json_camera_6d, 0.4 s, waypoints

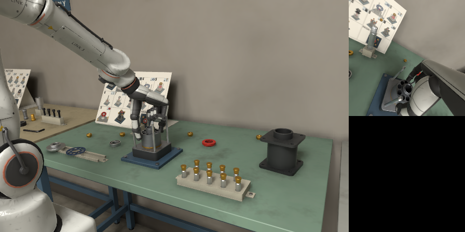R -88 57 1009, 5 96 28, 73 -23 64, 52, tips 22 17 177, 22 116 178, 9 64 90, -14 60 80, -31 59 73. Base. Camera 432, -5 -96 -28
{"arm": {"position": [-0.088, 0.057, 1.009], "rotation": [-0.676, -0.169, 0.717, 0.735, -0.226, 0.639], "gripper": 0.052, "thumb": [0.022, 0.017, 0.177], "index": [0.022, 0.116, 0.178], "middle": [0.009, 0.064, 0.090], "ring": [-0.014, 0.060, 0.080], "little": [-0.031, 0.059, 0.073]}, "base": [0.000, 0.000, 0.000]}

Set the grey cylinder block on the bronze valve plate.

{"arm": {"position": [-0.088, 0.053, 1.008], "rotation": [-0.676, -0.169, 0.717, 0.735, -0.226, 0.639], "gripper": 0.058, "thumb": [0.022, 0.011, 0.177], "index": [0.022, 0.120, 0.178], "middle": [0.009, 0.062, 0.104], "ring": [-0.014, 0.058, 0.087], "little": [-0.030, 0.056, 0.083]}, "base": [0.000, 0.000, 0.000]}
